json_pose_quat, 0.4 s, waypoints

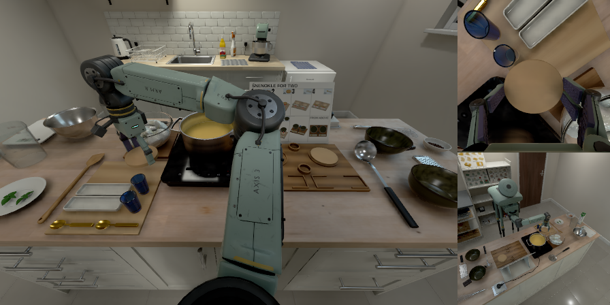R 654 283 102, 0 0 -100, 63 77 1, 98. Base. Head 0 40. Camera 241 0 457, 76 0 -64, 0 -100 0
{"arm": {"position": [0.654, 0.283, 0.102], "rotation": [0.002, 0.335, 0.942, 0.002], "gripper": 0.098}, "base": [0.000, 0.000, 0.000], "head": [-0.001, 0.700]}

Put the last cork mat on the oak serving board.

{"arm": {"position": [0.624, 0.203, 0.142], "rotation": [0.005, 0.336, 0.942, -0.001], "gripper": 0.080}, "head": [0.003, 0.698]}
